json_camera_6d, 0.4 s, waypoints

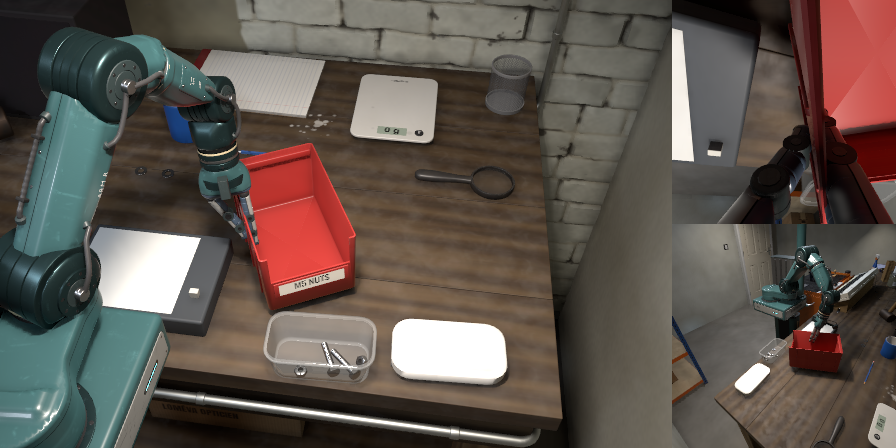R -159 14 1090, 11 84 53, 98 -17 7, 0, tips 0 13 123, 10 24 133, -10 26 133. Camera 897, -1 -69 -72
{"arm": {"position": [-0.159, 0.014, 1.090], "rotation": [-0.152, -0.511, 0.846, 0.982, -0.172, 0.072], "gripper": 0.000, "thumb": [0.000, 0.013, 0.123], "index": [0.010, 0.024, 0.133], "middle": [-0.010, 0.026, 0.133]}}

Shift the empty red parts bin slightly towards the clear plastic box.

{"arm": {"position": [-0.143, 0.029, 1.091], "rotation": [-0.147, -0.513, 0.846, 0.982, -0.177, 0.063], "gripper": 0.000, "thumb": [0.000, 0.048, 0.091], "index": [0.010, -0.010, 0.125], "middle": [-0.010, -0.013, 0.123]}}
